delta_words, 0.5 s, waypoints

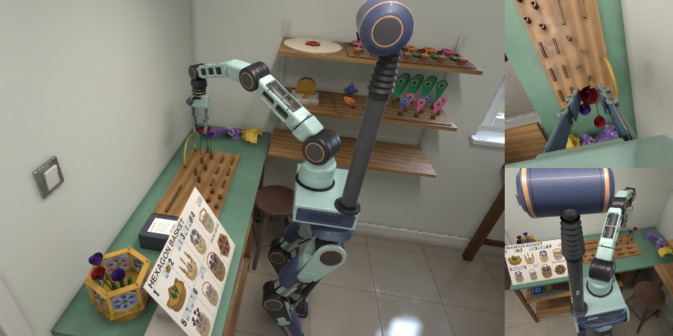R -216 747 1450, -1 100 0, -99 0 15, 38. Base. Camera 970, 3 55 83, 100 -6 0

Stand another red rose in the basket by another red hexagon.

R left 14 up 35 near 204 ccw 1 tipleft 2 close 6 B500500500
